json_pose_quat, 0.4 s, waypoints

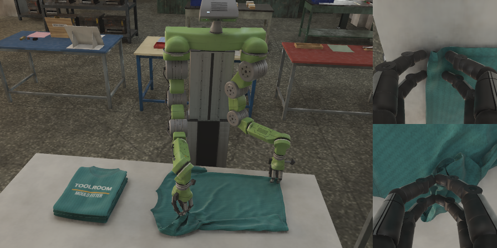R 558 -164 69, 0 0 -100, 63 78 0, 0, tips 18 -4 146, 18 7 147, -18 5 147, -18 -3 147. L 270 354 16, 0 -1 -100, 99 -12 0, 26, tips 18 22 146, 18 -20 147, -18 -20 147, -18 20 146. Base. Camera 1594 -169 1160, -86 2 -51, 1 100 1
{"right": {"position": [0.558, -0.164, 0.069], "rotation": [0.003, 0.332, 0.943, -0.001], "gripper": 0.000, "thumb": [0.018, -0.004, 0.146], "index": [0.018, 0.007, 0.147], "middle": [-0.018, 0.005, 0.147], "ring": [-0.018, -0.003, 0.147]}, "left": {"position": [0.270, 0.354, 0.016], "rotation": [0.002, 0.748, 0.664, -0.002], "gripper": 0.026, "thumb": [0.018, 0.022, 0.146], "index": [0.018, -0.020, 0.147], "middle": [-0.018, -0.020, 0.147], "ring": [-0.018, 0.020, 0.146]}, "base": [0.000, 0.000, 0.000]}

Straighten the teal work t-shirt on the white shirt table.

{"right": {"position": [0.531, -0.167, 0.102], "rotation": [0.001, 0.332, 0.943, -0.002], "thumb": [0.018, 0.030, 0.121], "index": [0.018, -0.040, 0.107], "middle": [-0.018, -0.039, 0.107], "ring": [-0.018, 0.043, 0.105]}, "left": {"thumb": [0.018, 0.021, 0.145], "index": [0.018, -0.019, 0.146], "ring": [-0.018, 0.019, 0.146]}}
